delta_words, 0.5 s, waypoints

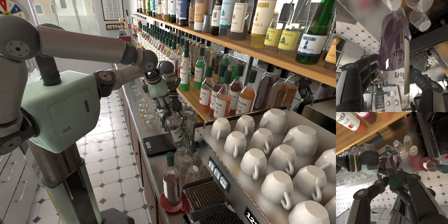R -11 404 730, 26 92 30, 10 29 -95, 27, tips 0 -14 143, 23 -3 144, 0 31 147, -23 0 145. L 33 561 776, 5 80 -60, 96 -20 -20, 62, tips 0 42 145, 23 -38 147, 0 -38 147, -23 -38 146. Camera 850, 0 52 86, 100 0 0

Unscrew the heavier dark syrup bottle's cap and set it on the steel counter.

R left 6 down 2 near 4 tipnear 16 ccw 55 tipright 18 close 15t500527484i500501500m500466487r500496498 L up 3 tipaway 0 close 14t500465491i500521495m500521495r500522496
